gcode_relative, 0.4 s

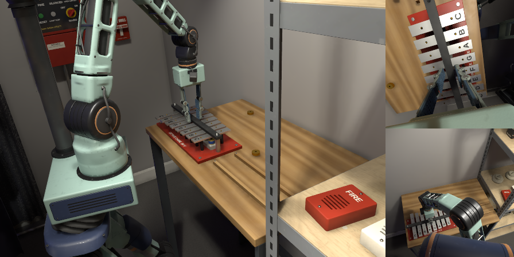R 350 258 88, 0 1 -100, -98 -21 0, 32. Base. Camera 109 -840 577, 19 88 -44, 96 -25 -10

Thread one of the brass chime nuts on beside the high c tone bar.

G91 G1 X11.9 Y-18.1 Z18.6 A0.0 B0.0 C3.8 S32.4
